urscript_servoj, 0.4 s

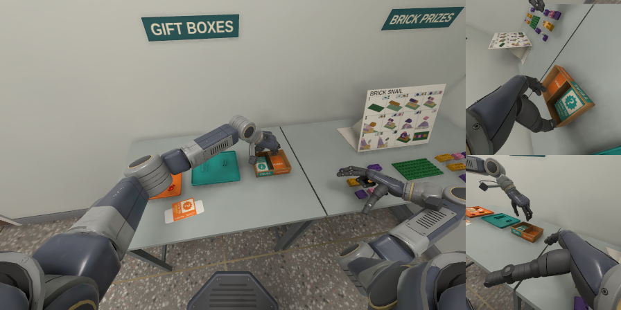R joints 53 34 10 73 61 -115 -51, 412 -415 122, 7 58 -81, 89 33 31, 96, tips 86 -23 92, 18 104 124, 4 107 125, -9 38 59, -21 38 54. L joints -3 67 -70 53 66 -50 -41, 604 -136 105, 35 4 -93, -12 99 0, 66, tips 16 -6 124, 24 -87 126, 7 -87 125, -10 -40 66, -21 -40 59. Torso joints 590. Base. Head 0 49. Camera 112 -2 649, 66 0 -75, 0 -100 0
servoj([0.9242, 0.5863, 0.1769, 1.2667, 1.0575, -2.0122, -0.8961]) # right
rq_move(0) # right
set_thumb([0.086, -0.023, 0.092]) # right
set_index([0.018, 0.104, 0.124]) # right
set_middle([0.004, 0.107, 0.125]) # right
set_ring([-0.009, 0.038, 0.059]) # right
set_little([-0.021, 0.038, 0.054]) # right
servoj([-0.0447, 1.1770, -1.2238, 0.9270, 1.1534, -0.8651, -0.7177]) # left
rq_move(80) # left
set_thumb([0.016, -0.006, 0.124]) # left
set_index([0.024, -0.087, 0.126]) # left
set_middle([0.007, -0.087, 0.125]) # left
set_ring([-0.010, -0.040, 0.066]) # left
set_little([-0.021, -0.040, 0.059]) # left
set_torso([0.590])
set_base([0.000, 0.000, 0.0000])
set_head([0.0008, 0.8487])

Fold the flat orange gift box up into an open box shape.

servoj([0.9242, 0.5858, 0.1765, 1.2657, 1.0569, -2.0113, -0.8969]) # right
set_thumb([0.086, -0.023, 0.093]) # right
set_index([0.017, 0.104, 0.124]) # right
set_middle([0.005, 0.107, 0.125]) # right
set_ring([-0.010, 0.038, 0.059]) # right
servoj([-0.0381, 1.2332, -1.1929, 0.9650, 1.1600, -0.9416, -0.6871]) # left
set_thumb([0.015, -0.007, 0.124]) # left
set_index([0.024, -0.088, 0.126]) # left
set_little([-0.022, -0.040, 0.058]) # left
set_base([0.000, 0.000, 0.0001])
set_head([0.0031, 0.8492])
